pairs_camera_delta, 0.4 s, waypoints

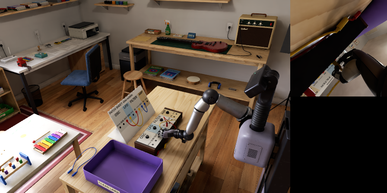R 108 231 1511, -47 -33 82, -87 35 -36, 0, tips 14 30 90, 15 47 92, 5 38 52, -9 37 47. Base. Camera 1068, -4 -85 -52

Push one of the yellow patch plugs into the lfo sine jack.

position x=+1 y=+4 z=+4 rotation rx=-0.3 ry=+0.6 rz=-0.8 grip=-1 thumb thumb_x=+5 thumb_y=+24 thumb_z=-17 index index_x=+6 index_y=-24 index_z=-21 middle middle_x=+0 middle_y=+0 middle_z=+0 ring ring_x=+0 ring_y=+0 ring_z=-1 | base forward=+0 left=+0 turn_left=+0.0
